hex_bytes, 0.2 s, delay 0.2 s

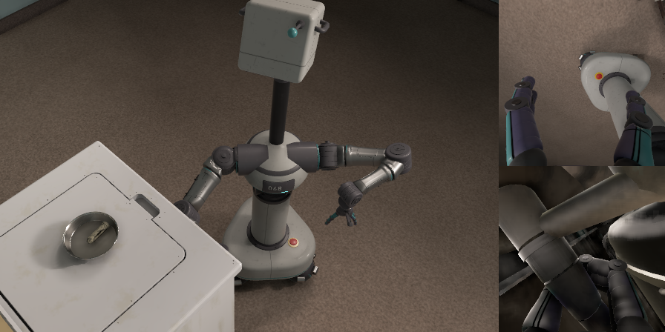R -150 1311 583, -52 -32 -79, -80 50 32, 0, tips 0 17 69, 8 -9 72, -8 -9 72. L 354 1482 920, 0 100 0, -100 0 -7, 83, tips 0 50 96, 8 -49 97, -8 -49 97. Camera 2161, 2 79 62, 100 -2 0

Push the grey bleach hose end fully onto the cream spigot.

7CA81E7E880A8027F7FFF8007F680C8008008008008008008007FF8008008007FF000800800800800800800800800800
